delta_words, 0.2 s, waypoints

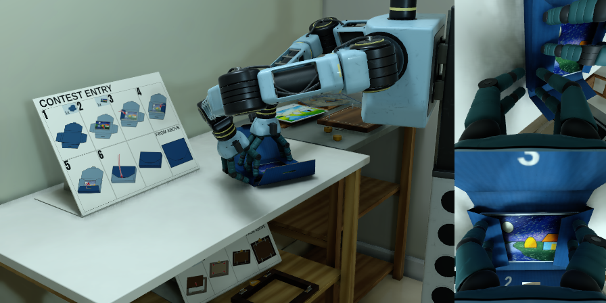R 105 582 1687, 0 100 0, 89 0 45, 112, tips 18 -72 128, 19 72 127, -19 72 128, -19 -72 128. L 47 582 1579, 40 89 20, 80 -45 40, 16, tips 19 16 131, 19 -16 131, -19 -16 131, -19 16 131. Base. Camera 1394, 0 31 95, 100 1 0

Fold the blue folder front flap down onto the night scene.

R right 0 tipaway 0t500498499i500502499m500501499r500498499 L left 12 up 10 near 20 tipnear 2 ccw 6 tipleft 2 open 1t500500500i500500500m500499500r500500500 B500500500
